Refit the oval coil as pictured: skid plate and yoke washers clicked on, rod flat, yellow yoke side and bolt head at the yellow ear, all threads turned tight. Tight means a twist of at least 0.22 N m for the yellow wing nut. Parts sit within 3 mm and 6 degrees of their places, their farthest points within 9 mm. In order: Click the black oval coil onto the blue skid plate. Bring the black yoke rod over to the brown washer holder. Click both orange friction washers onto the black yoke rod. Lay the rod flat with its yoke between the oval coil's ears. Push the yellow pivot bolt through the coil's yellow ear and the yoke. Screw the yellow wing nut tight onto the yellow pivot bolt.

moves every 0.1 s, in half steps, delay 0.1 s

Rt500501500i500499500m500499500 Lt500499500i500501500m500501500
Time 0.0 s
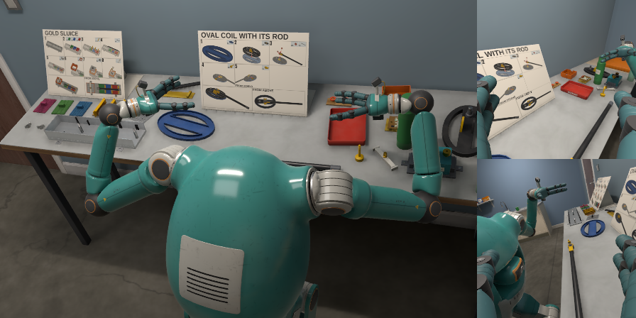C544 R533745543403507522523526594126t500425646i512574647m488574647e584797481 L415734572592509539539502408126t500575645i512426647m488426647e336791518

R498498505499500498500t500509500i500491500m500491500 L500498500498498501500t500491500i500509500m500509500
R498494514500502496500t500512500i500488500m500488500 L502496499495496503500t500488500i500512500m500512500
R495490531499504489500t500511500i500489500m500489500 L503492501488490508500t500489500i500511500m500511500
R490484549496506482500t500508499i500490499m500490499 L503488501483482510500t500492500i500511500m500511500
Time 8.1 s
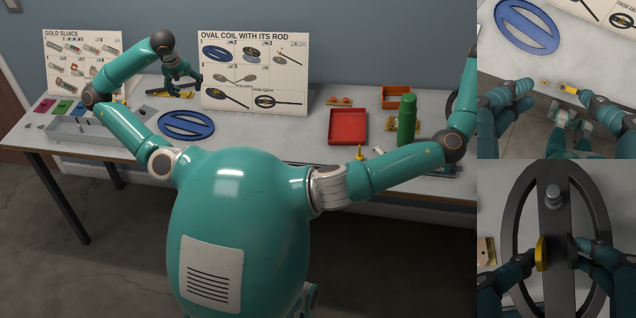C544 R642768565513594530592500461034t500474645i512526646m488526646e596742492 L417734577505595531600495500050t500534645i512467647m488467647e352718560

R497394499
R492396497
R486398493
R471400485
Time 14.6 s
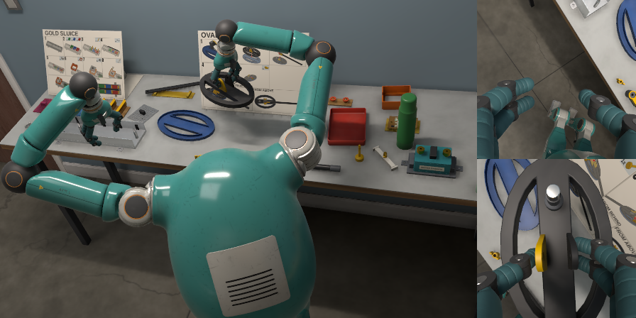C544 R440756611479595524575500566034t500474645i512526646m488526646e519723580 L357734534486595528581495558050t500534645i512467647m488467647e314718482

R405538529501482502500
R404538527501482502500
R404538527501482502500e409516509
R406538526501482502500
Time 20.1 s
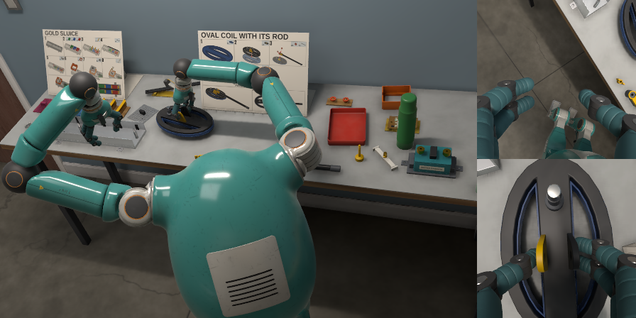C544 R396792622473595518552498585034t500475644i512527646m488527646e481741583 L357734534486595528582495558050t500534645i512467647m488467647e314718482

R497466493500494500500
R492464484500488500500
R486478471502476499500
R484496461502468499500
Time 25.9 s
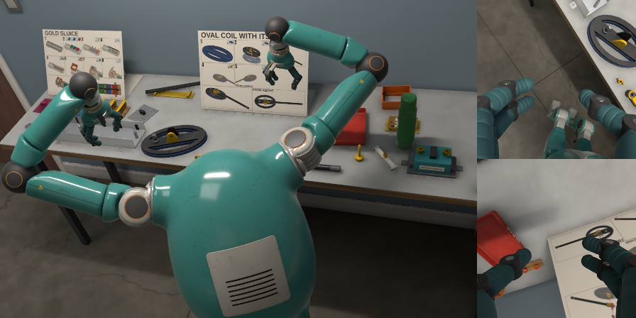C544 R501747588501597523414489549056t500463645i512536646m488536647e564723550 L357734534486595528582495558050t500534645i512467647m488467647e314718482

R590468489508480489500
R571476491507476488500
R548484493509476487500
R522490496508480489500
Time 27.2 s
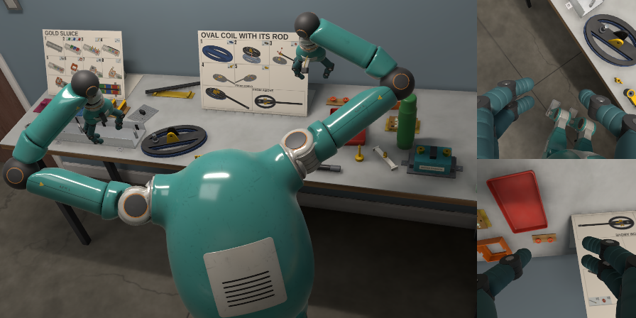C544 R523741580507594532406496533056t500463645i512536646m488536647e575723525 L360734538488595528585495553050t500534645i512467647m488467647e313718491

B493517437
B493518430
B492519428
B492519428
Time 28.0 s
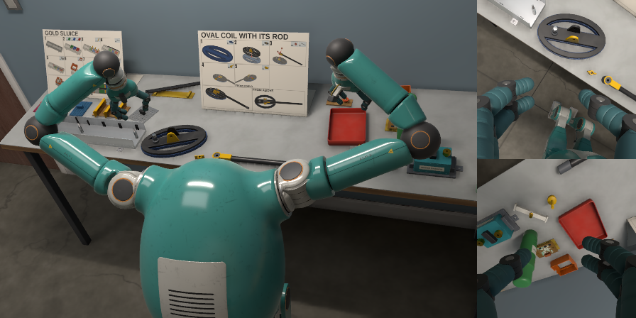C544 R546741536519594527426496567056t500463645i512536646m488536647e572723465 L379734560500595531599495516050t500534645i512467647m488467647e318718535

B497507473
B499503487
hold
hold
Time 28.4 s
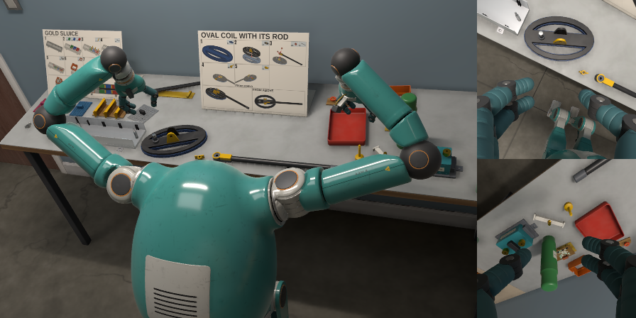C544 R548741528521594525431496572056t500463645i512536646m488536647e570723457 L383734563502595531599495509050t500534645i512467647m488467647e320718540

hold
hold
hold
hold
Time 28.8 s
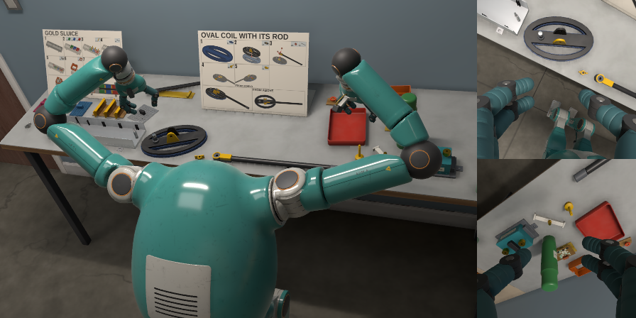C544 R548741528521594525431496572056t500463645i512536646m488536647e570723458 L383734563502595531599495509050t500534645i512467647m488467647e320718540

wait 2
Le497496495
hold
Le498494490
L500500500
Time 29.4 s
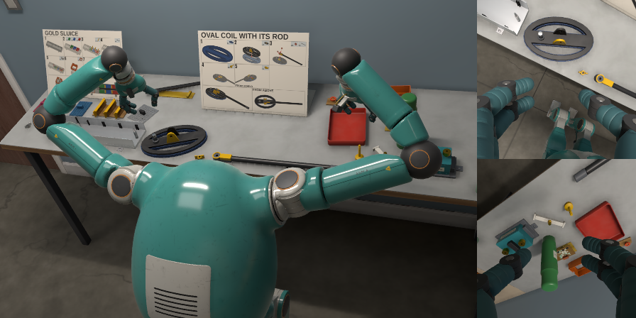C544 R548741528521594525431496572056t500463645i512536646m488536647e570723458 L383734563502595531599495509050t500534645i512467647m488467647e319717539

hold
L497500499e497496493
Le497492488
hold
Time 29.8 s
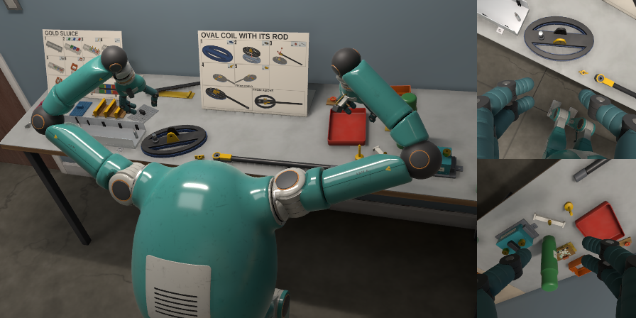C544 R548741528521594525431496572056t500463645i512536646m488536647e570723458 L383734563502595531599495509050t500534645i512467647m488467647e319716537

L500500500500498500500
Le498492492
hold
L498498501e497492488
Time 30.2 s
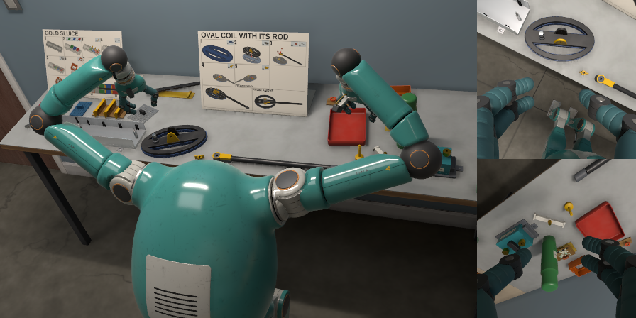C544 R548741528521594525431496572056t500463645i512536646m488536647e570722458 L383734563502595531599495509050t500534645i512467647m488467647e318715536

L498500501e497494488
Le497494488
hold
Le498492486
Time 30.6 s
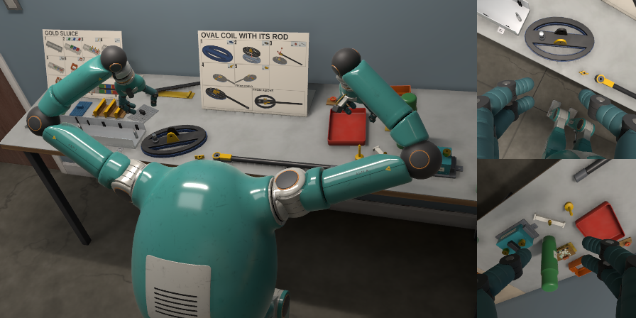C544 R548741528521594525431496572056t500463645i512536646m488536647e570723458 L383734563502595530599495509050t500534645i512467647m488467647e318714534

L498500501e496490482
L497498499502498499500e496490482
Le497488479
Le499484474
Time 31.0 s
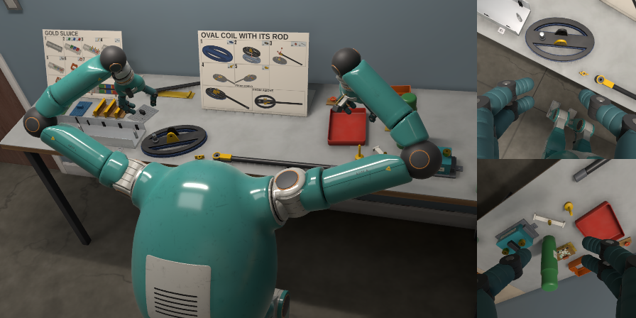C544 R548741528521594525431496572056t500463645i512536646m488536647e570723458 L383734563502595531599495509050t500534645i512467647m488467647e317711530

Le499482470
Le499478465
Lt500499500i500501500m500501500e502474457
L500500504499498498500t500495500i500505500m500505500e501482469
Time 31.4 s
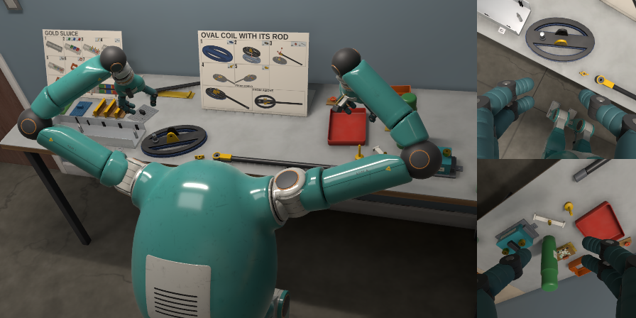C544 R548741528521594525431496572056t500463645i512536646m488536647e570723458 L383734563502595531599495509050t500534645i512467647m488467647e317706522

L500500509499494494500e498500490
L501500515496490486500t500495500i500505500m500505500
L501502522492484479500t500495500i500505500m500505500
L502504528493480475500t500496499i500504499m500504499e489526519
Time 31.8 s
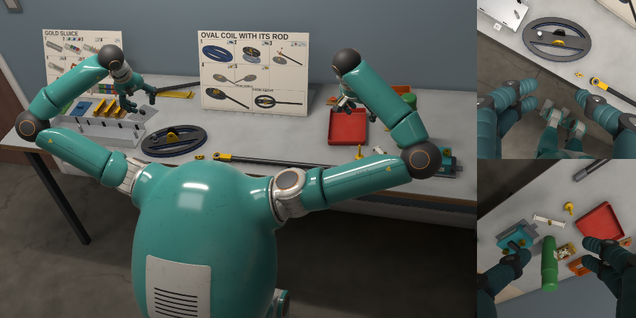C544 R548741528521594525431496572056t500463645i512536646m488536647e570723458 L383734566509596528598486517038t500528645i512473647m488473647e316709523

L503504530492478473500t500486496i500511497m500511497e486526513
L503504530492476473500t500495499i500504499m500504499
L503504530492476473500t500489497i500508498m500508498
L505504529492476473500t500506503i500496502m500496502
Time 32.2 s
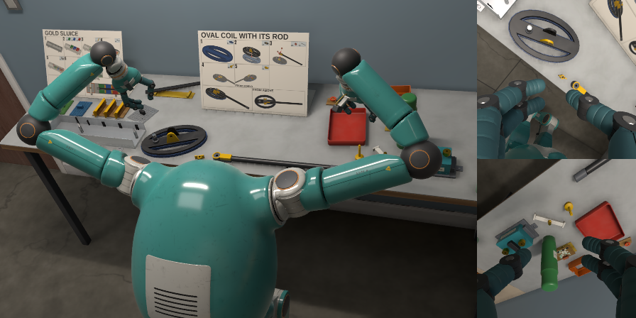C544 R548741528521594525431496572056t500463645i512536646m488536647e570722458 L384735573524594525588469535022t500519643i512480645m488480645e313714524

L509504529490476474500t500507502e493506490
L520506528488478475500e498512510
L533506529485480474500e502516528
L551508529482480475500e509530562
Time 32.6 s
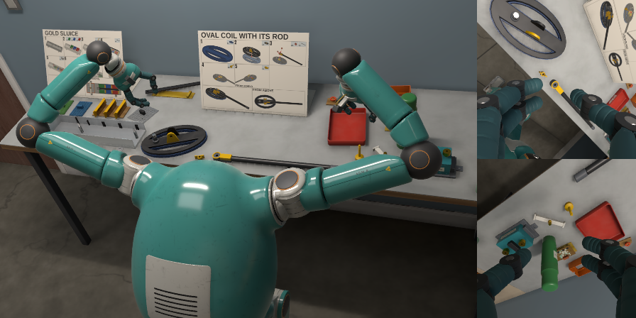C544 R548741528521594525431496572056t500463645i512536646m488536647e570723458 L389736579538590522574457552032t500525645i512476647m488476647e312716526

L567510526481482478500e523562611
L582512524478486482500e545582638
L593512520475488485500e571572637
L605512513478490490500e586548619
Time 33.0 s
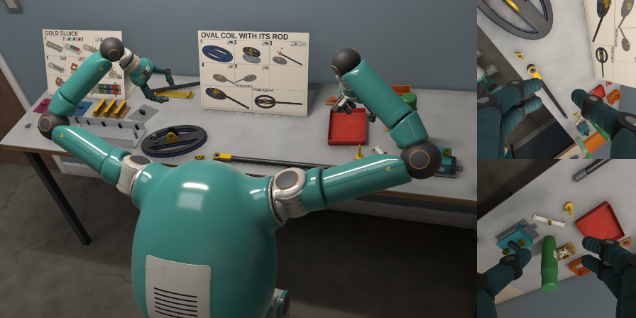C544 R548741528521594525431496572056t500463645i512536646m488536647e570723458 L407739584548587512560457567033t500525645i512476647m488476647e322731553

L606518505478492495500e588532594
L605522497479492499500e586520575
L602526492481492502500
L599530485485492505500
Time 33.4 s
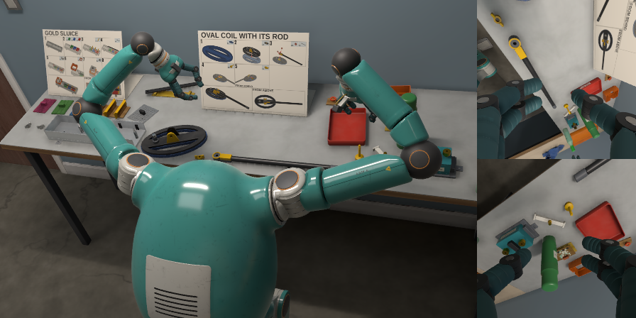C544 R548741528521594525431496572056t500463645i512536646m488536647e570723458 L430743584549587502556467577033t500525645i512476647m488476647e341736571

L598536478486490509500
L596538473486490513500
L593542467488490517500
L588548466491490518500
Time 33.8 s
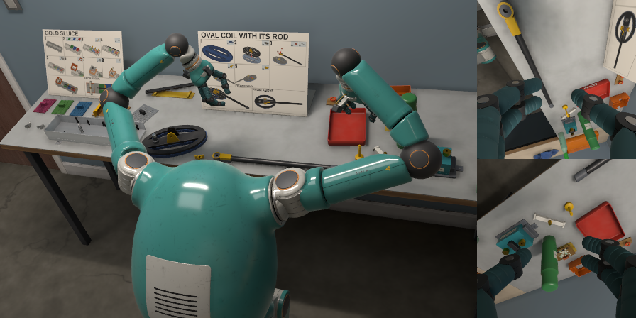C544 R548741528521594525431496572056t500463645i512536646m488536647e570723458 L451752578540592496552481583033t500525645i512476647m488476647e362736580

L582554462493488519500
L576562460494486520500
L571566458496486520500
L566572458499486521500
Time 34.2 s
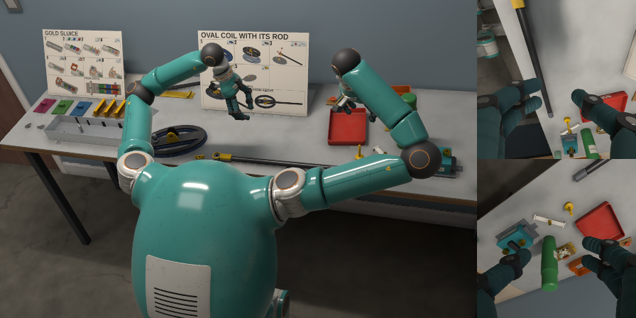C544 R548741528521594525431496572056t500463645i512536646m488536647e570723458 L467765569526596495546492589033t500525645i512476647m488476647e383737583

L559578457499486522500
L552580456501484522500
L548580456503484521500
L541572461502486519500
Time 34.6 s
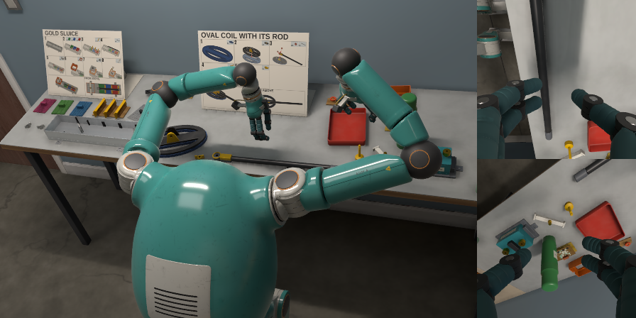C544 R548741528521594525431496572056t500463645i512536646m488536647e570723458 L479782560510599498536498593033t500525645i512476647m488476647e402741581

L533562467503488516500
L524544476503492512500
L515526484501494506500
L507514492
